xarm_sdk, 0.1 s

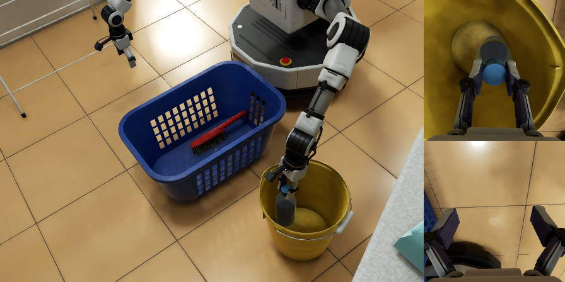R 679 -248 294, 0 0 -100, 0 -100 0, 96. L 567 616 253, 21 -1 -98, -4 -100 1, 30. Camera 1088 1188 1467, -29 -57 -77, -82 56 -11
right.set_servo_cartesian([679.1, -247.9, 294.4, 179.8, 0.1, 0.0])
right.set_gripper_position(850)
left.set_servo_cartesian([566.7, 616.1, 253.0, 179.7, -12.2, -2.3])
left.set_gripper_position(266)

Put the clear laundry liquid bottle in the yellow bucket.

right.set_servo_cartesian([679.1, -248.0, 294.4, 179.9, 0.1, 0.0])
left.set_servo_cartesian([566.8, 617.4, 221.1, 179.8, -12.3, -2.3])
left.set_gripper_position(0)
